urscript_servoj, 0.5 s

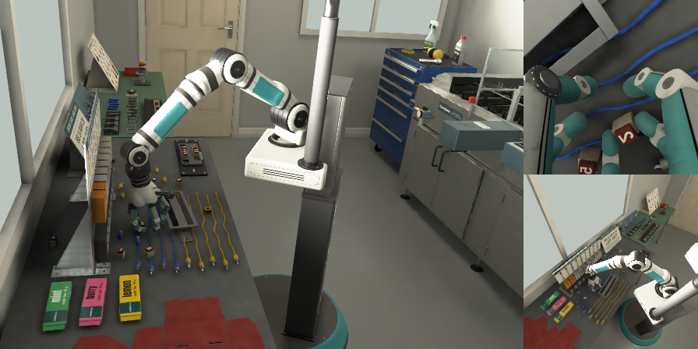R joints -53 49 83 4 58 17, 400 472 26, -14 -10 -98, 82 55 -17, 50, tips 0 -34 146, 31 -10 146, 20 27 147, -19 26 146, -32 -10 146. Torso joints 693. Base. Camera -221 1751 883, 19 -89 -42, -97 -24 8
servoj([-0.9199, 0.8486, 1.4453, 0.0674, 1.0107, 0.2884])
rq_move(174)
set_thumb([0.000, -0.034, 0.146])
set_index([0.031, -0.010, 0.146])
set_middle([0.020, 0.027, 0.147])
set_ring([-0.019, 0.026, 0.146])
set_little([-0.032, -0.010, 0.146])
set_torso([0.693])
set_base([0.000, 0.000, 0.0000])

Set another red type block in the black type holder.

servoj([-0.8359, 0.6414, 1.6395, 0.0869, 1.0194, 0.3818])
rq_move(175)
set_index([0.030, -0.010, 0.146])
set_ring([-0.018, 0.026, 0.146])
set_little([-0.032, -0.011, 0.146])
set_base([0.000, 0.000, -0.0001])
